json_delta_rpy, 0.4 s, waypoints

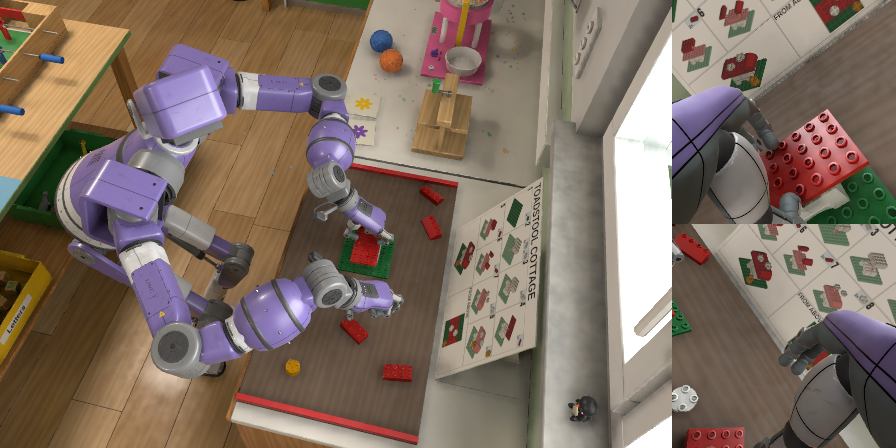R 599 -202 130, 0 0 -100, 87 49 0, 76, tips 15 1 124, 24 93 125, 7 92 125, -10 40 66. L 550 18 60, 1 1 -100, -100 1 -1, 30, tips 16 -17 107, 16 -78 108, 6 -45 62, -10 -43 56. Base. Camera 664 -801 1290, -13 56 -81, 97 24 0

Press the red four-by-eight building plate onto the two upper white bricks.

{"right": {"position": {"x": 0.9, "y": 0.3, "z": -1.2}, "rotation": {"roll": 0.1, "pitch": 0.1, "yaw": -0.7}, "thumb": {"thumb_x": 0.0, "thumb_y": 0.1, "thumb_z": 0.8}, "index": {"index_x": 0.0, "index_y": 0.2, "index_z": 0.0}, "middle": {"middle_x": -0.7, "middle_y": -0.8, "middle_z": -0.2}, "ring": {"ring_x": 0.0, "ring_y": 0.1, "ring_z": -0.5}}, "left": {"position": {"x": -0.5, "y": 1.9, "z": -16.0}, "rotation": {"roll": 0.0, "pitch": 0.1, "yaw": 0.0}, "grip": 0.15, "thumb": {"thumb_x": -0.3, "thumb_y": -7.3, "thumb_z": -1.3}, "index": {"index_x": 1.5, "index_y": 9.8, "index_z": -2.5}, "middle": {"middle_x": 0.0, "middle_y": 1.3, "middle_z": 0.9}, "ring": {"ring_x": 0.0, "ring_y": 0.4, "ring_z": 0.3}}, "base": {"forward": 0.0, "left": 0.1, "turn_left": 0.0}}
